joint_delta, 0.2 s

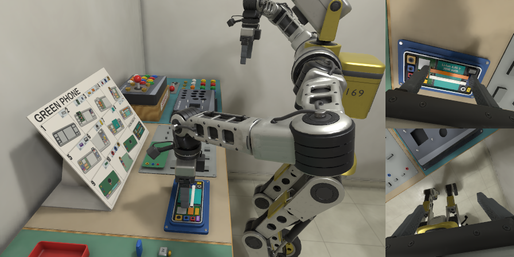R joints 125 50 -90 125 -57 98 -103, 299 -165 272, 0 0 -100, 0 -100 0, 110. L joints 102 93 -116 117 83 -77 43, 317 420 30, 0 0 -100, 30 -95 0, 85. Torso joints 413. Base. Camera 118 894 496, 32 -82 -47, -93 -37 2

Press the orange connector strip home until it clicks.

L501501502501501498500500 B500500500
